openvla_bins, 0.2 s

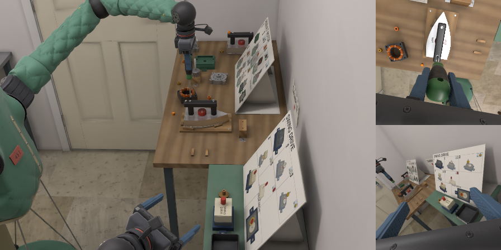R -27 217 1107, 60 -31 74, 74 56 -36, 110. L 6 -235 1761, 10 80 59, -15 60 -79, 31. Base. Camera 1151, -5 -80 -60

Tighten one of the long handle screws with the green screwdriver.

128 128 128 128 128 128 255 128 128 129 124 61 78 51 128 128 128
